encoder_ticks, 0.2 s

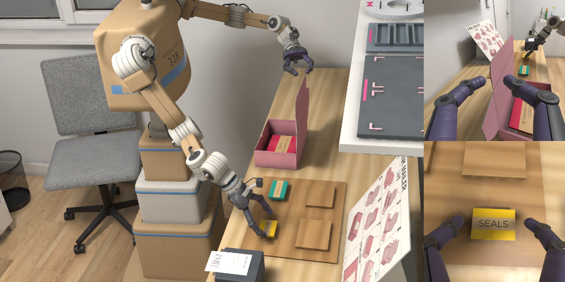R joints 27 -4 67 92 -30 -79 57, 441 -522 45, 58 -6 -81, -10 -99 0, 87, tips 0 -52 146, 0 51 147. L joints 61 32 -63 72 -35 29 136, 533 53 263, 24 -95 -20, -97 -23 -8, 24, tips 0 21 146, 0 -20 147. Torso joints 555. Base. Camera 605 -1792 1140, -19 83 -53, 98 16 -11
2358,1998,2810,3090,1712,1145,2699,87,0,-52,146,0,51,147,2744,2414,1337,2872,1654,2380,3591,24,0,21,146,0,-20,147,555,0,0,2048

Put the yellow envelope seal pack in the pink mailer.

2354,1999,2808,3081,1714,1156,2698,76,0,-45,146,0,46,147,2744,2414,1337,2873,1654,2380,3591,24,0,21,146,0,-20,147,555,0,0,2048
